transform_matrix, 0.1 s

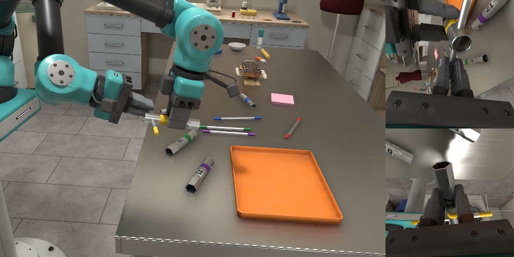R 728 -206 147, -19 -8 -98, 36 -93 1, 20. L 656 -180 155, 86 34 -38, -35 -14 -93, 7. Camera 847 -890 497, -10 88 -47, 99 15 6
right matrix: 0.912 0.364 -0.189 0.728 0.354 -0.932 -0.082 -0.206 -0.205 0.008 -0.979 0.147; gripper: 0.020
left matrix: 0.369 -0.352 0.860 0.656 -0.930 -0.136 0.343 -0.180 -0.004 -0.926 -0.377 0.155; gripper: 0.007

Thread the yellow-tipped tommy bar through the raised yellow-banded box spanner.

right matrix: 0.912 0.363 -0.190 0.728 0.354 -0.932 -0.082 -0.206 -0.207 0.008 -0.978 0.147; gripper: 0.000
left matrix: 0.365 -0.352 0.862 0.659 -0.931 -0.134 0.339 -0.188 -0.004 -0.926 -0.377 0.155; gripper: 0.000
